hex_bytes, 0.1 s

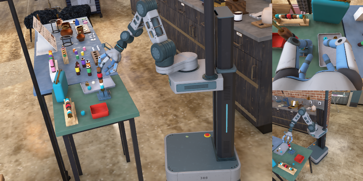R -321 860 1935, -69 70 -19, 29 50 82, 57, tips 0 -38 157, 38 0 157, 0 38 158, -37 0 157. Base. Camera 1013, -6 47 88, 99 12 0

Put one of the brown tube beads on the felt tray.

79072C7657ED806809A59800800800800800800800800800800800800800800800
